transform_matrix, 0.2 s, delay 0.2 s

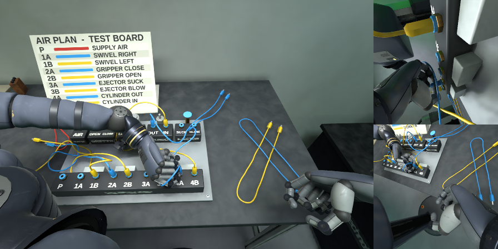R 297 -113 154, -76 34 -55, 64 56 -53, 13, tips 17 27 107, 18 67 107, 6 43 75, -10 40 66, -21 39 59. L 327 149 62, 42 -77 -47, 88 47 1, 0, tips 16 -36 106, 18 -58 109, 6 -43 67, -10 -41 58, -22 -40 52. Base. Head 26 49. Camera 121 34 526, 59 29 -75, 44 -90 0
right matrix: -0.131 0.636 -0.760 0.297 0.757 0.560 0.338 -0.113 0.640 -0.531 -0.555 0.154; gripper: 0.013; thumb: 0.017 0.027 0.107; index: 0.018 0.067 0.107; middle: 0.006 0.043 0.075; ring: -0.010 0.040 0.066; little: -0.021 0.039 0.059
left matrix: -0.213 0.882 0.420 0.327 0.424 0.471 -0.774 0.149 -0.880 0.013 -0.474 0.062; gripper: 0.000; thumb: 0.016 -0.036 0.106; index: 0.018 -0.058 0.109; middle: 0.006 -0.043 0.067; ring: -0.010 -0.041 0.058; little: -0.022 -0.040 0.052
base: 0.000 0.000 0.000
head: 0.452 0.852

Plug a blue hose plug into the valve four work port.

right matrix: -0.131 0.636 -0.760 0.297 0.757 0.559 0.338 -0.113 0.640 -0.531 -0.555 0.154; little: -0.021 0.039 0.060
left matrix: -0.214 0.883 0.419 0.326 0.425 0.470 -0.773 0.149 -0.879 0.013 -0.476 0.062; gripper: 0.014; thumb: 0.017 -0.027 0.107; index: 0.017 -0.069 0.107; middle: 0.006 -0.043 0.072; ring: -0.010 -0.041 0.066; little: -0.021 -0.039 0.059
